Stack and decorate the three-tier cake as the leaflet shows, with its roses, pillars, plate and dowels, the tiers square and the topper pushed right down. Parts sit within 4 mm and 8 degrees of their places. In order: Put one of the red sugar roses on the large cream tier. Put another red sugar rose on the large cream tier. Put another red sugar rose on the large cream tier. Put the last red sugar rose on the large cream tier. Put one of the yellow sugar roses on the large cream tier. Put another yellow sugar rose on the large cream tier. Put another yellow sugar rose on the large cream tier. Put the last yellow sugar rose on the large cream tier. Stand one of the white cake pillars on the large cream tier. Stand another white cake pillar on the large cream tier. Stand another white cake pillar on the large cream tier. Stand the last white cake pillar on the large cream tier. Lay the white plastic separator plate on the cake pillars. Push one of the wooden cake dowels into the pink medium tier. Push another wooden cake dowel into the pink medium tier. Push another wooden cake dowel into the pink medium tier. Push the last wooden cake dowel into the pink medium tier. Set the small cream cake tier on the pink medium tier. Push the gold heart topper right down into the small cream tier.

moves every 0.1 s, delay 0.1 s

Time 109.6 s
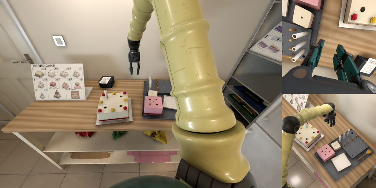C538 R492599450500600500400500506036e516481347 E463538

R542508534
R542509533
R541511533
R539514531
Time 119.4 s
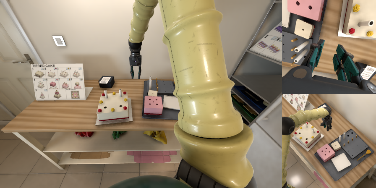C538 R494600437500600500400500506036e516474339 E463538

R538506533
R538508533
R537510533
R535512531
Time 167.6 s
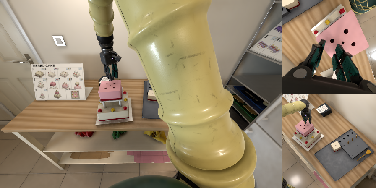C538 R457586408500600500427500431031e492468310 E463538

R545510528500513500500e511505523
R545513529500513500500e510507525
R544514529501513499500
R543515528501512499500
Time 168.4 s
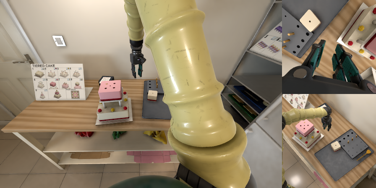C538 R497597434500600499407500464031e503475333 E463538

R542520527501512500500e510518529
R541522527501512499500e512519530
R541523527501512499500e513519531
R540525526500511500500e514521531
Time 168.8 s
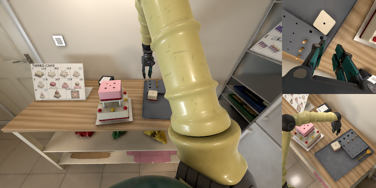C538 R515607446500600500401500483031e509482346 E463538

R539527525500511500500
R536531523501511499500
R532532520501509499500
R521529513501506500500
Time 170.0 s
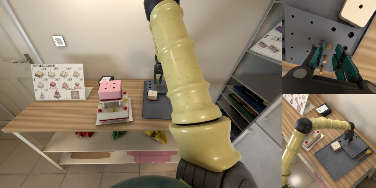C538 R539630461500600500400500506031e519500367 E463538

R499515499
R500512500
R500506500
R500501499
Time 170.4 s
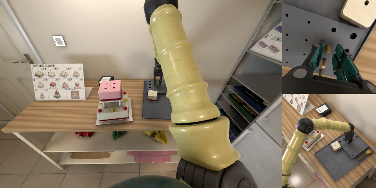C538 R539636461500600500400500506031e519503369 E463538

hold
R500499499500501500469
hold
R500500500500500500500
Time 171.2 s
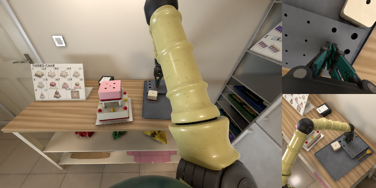C538 R539637461500600500400500506002e519503370 E463538

R499480499
R499470499
R500467499e496487488
R499475500
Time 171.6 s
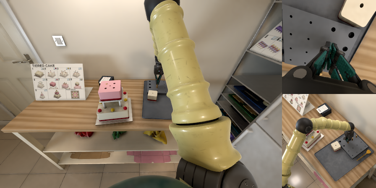C538 R539629461500600500400500506002e519499367 E463538

R499489500
hold
hold
hold
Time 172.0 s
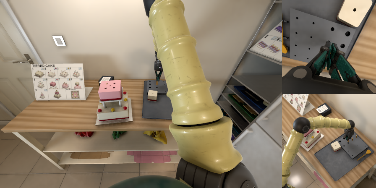C538 R539623461500600500400500506002e518496364 E463538

R490492493
R480485485
R471476478
R465472473
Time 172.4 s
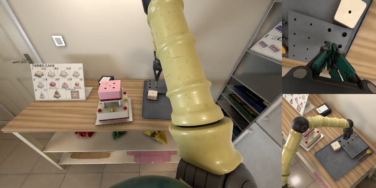C538 R534620458500600500400500506002e515493360 E463538

R462472472
R461473472e474480467
R462472472e475482466
R461472471e477483465
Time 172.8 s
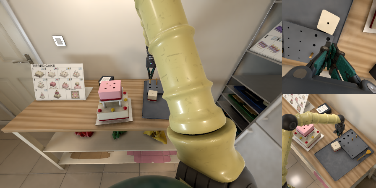C538 R519608447500600501400500506002e505484347 E463538

R461472471e479485464
R461473472e480486464
R461474472e480488464
R461474471e480489464
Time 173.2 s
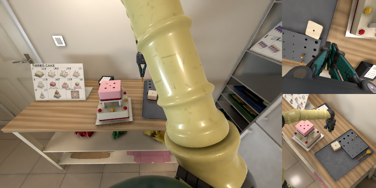C538 R502596434501600501400501506002e495477330 E463538

R460474471e481490464
R460474471e482492464
R460475471e483494464
R459476471e484495464
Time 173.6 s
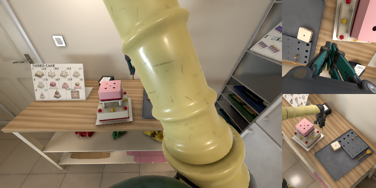C538 R485585421501600501400501506002e486472314 E463538

R459477470499500501500e494492468
R459481470e505489473
R464486474e512488481
R470493478e510491488
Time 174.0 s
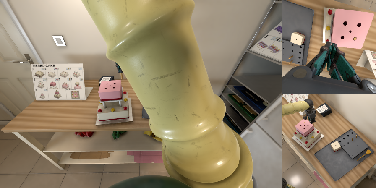C538 R467575408501600501400501506002e483469299 E463538

R480504486e511494498
R490511494e513496507
R497508499e510497508
R500502500
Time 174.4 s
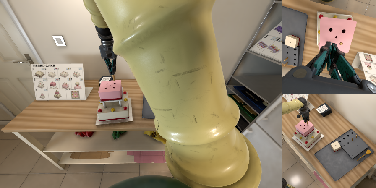C538 R458576402501600500400501506002e487466297 E463538

hold
hold
R500504500
R500508500
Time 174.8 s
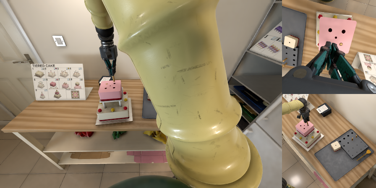C538 R458576402500600500400500506002e488466298 E463538

R500509500
R499509499
R500511499
R500514500
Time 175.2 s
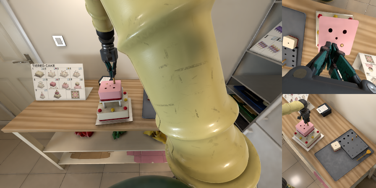C538 R458580402500600500400500506002e487467299 E463538

R500521500
R500525500
R500521500
R500513500500500500525
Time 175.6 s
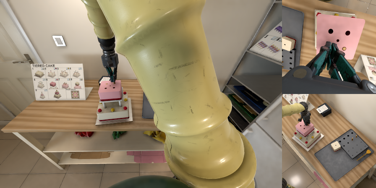C538 R458589402500600500400500506002e486469303 E463538

R500506499
hold
hold
hold
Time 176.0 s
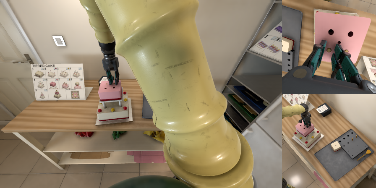C538 R458593402500600500400500506032e485469305 E463538

R501500500
hold
hold
hold
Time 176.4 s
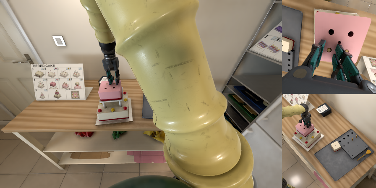C538 R458593402500600500400500506031e485469305 E463538

R501492501
R504485504
R514486512
R525492522
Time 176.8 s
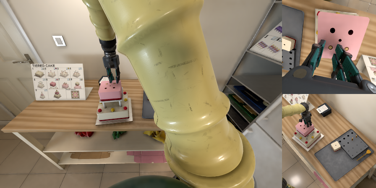C538 R460589403500600500400500506031e486469304 E463538

R533500530
R538507534e516504529
R538510535
R538512534
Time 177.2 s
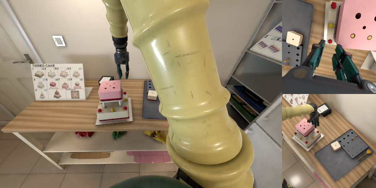C538 R474590417500600499400500506031e493469314 E463538

R538514534
R538515534
R537516533
R537517533
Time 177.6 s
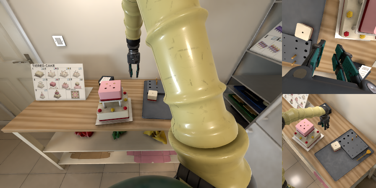C538 R491596432500600499400500506031e502473329 E463538

R537518533
R537519533
R537519532e516519530
R536519532e516520530
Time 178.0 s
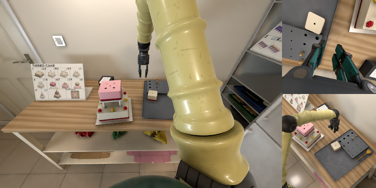C538 R508604447500600499400500506031e512480345 E463538

R536521532
R536522532
R535523532
R534524531
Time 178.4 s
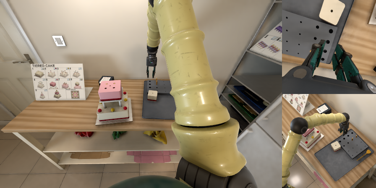C538 R524614461500600499400500506031e520490358 E463538

R532526529
R529527526
R520525518
R510521509
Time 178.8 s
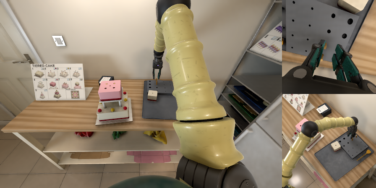C538 R538625473500600499400500506031e529502371 E463538

R502511502
hold
hold
hold
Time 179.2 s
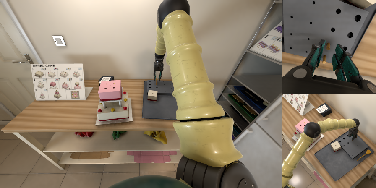C538 R539630475500600499400500506031e531507374 E463538

hold
hold
R499498500
hold
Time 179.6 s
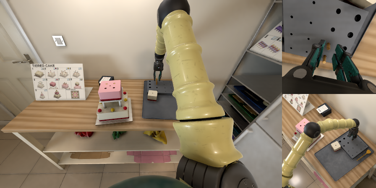C538 R539630475500600500400500506031e531507374 E463538

hold
hold
R501507499
R502514499
R501516499
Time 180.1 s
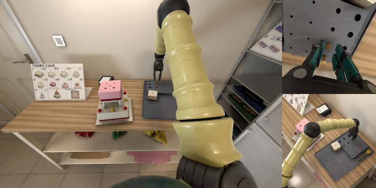C538 R539631475500600500400500506031e531507375 E463538

R500513499
R500507499
hold
hold
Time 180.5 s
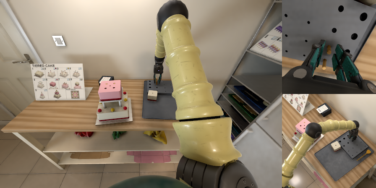C538 R540636475500600499400500506031e531510376 E463538

R499499500501500500469
hold
hold
hold
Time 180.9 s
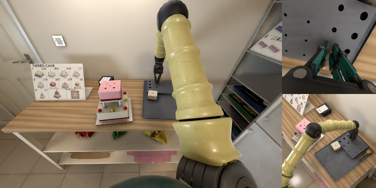C538 R540636475500600500400500506005e531510376 E463538

R500499499
hold
R500497499
R499486499
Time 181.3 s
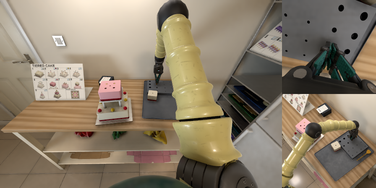C538 R540636475500600500400500506002e531510376 E463538

R499474499
R499468499
R500470499
R500481500
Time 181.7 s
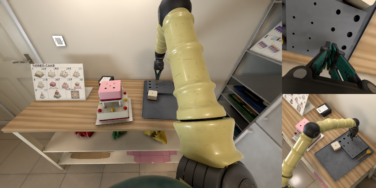C538 R540625475500600501400500506002e532505373 E463538

hold
hold
hold
R491494490
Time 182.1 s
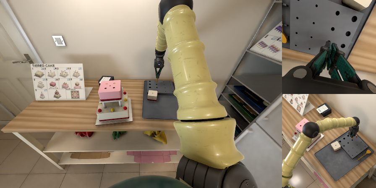C538 R540623475500600500400500506002e532503372 E463538

R481488480
R472481470
R466477464e476472471
R465476462
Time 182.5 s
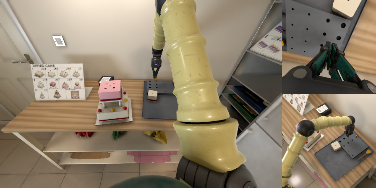C538 R531617466500600501400500506002e528496365 E463538

R465476462
R465476463
R465475463
R465475463
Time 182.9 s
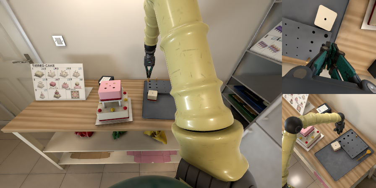C538 R516607449500600501400500506002e517483350 E463538

R465475462
R465475462
R465475463
R465475463
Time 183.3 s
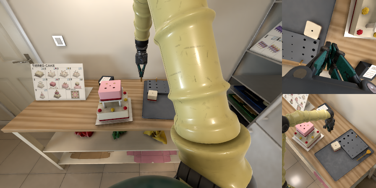C538 R500596433500600501400500506002e509473334 E463538

R465475463e481486461
R465475463e482488461
R464476463e484489461
R465477463e485491461
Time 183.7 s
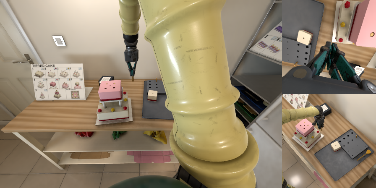C538 R485585417500600501400500506002e501467316 E463538

R464478462e486492460
R463478462e487494461
R464481462e488496462
R467487465e489498468
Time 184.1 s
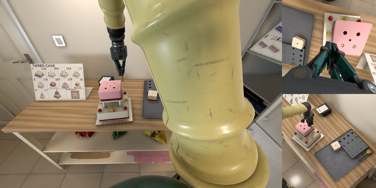C538 R468575398501600501400501506002e493463293 E463538

R472494471e498497479
R482503482e509495496
R492510492
R497509498
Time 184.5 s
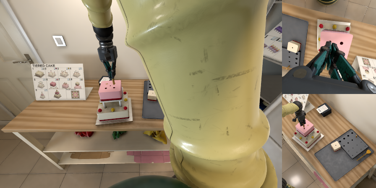C538 R460575390501600501400501506002e493462288 E463538

hold
hold
hold
hold
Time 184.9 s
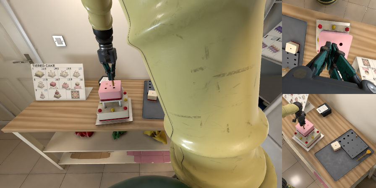C538 R459577389500600501400500506002e493462289 E463538

hold
R500500500
hold
hold
R500501500
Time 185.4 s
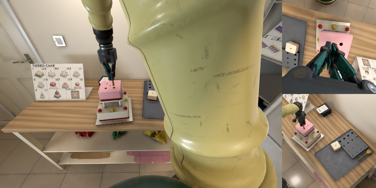C538 R460577389500600500400500506002e493462289 E463538

hold
R500500500
R500501500
R500505500
R500508500
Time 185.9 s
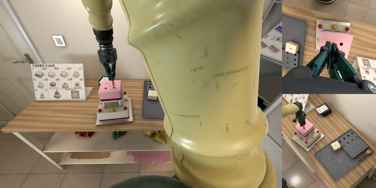C538 R460577389500600500400500506002e493462289 E463538

R500508500
R500509499
R500512499
R500518500
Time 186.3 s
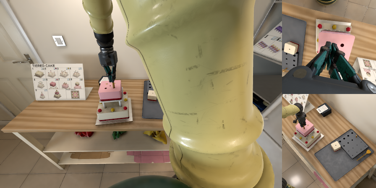C538 R460581389500600500400500506002e492462291 E463538

R500524500
R500524500
R500517500
R501509500500500500525
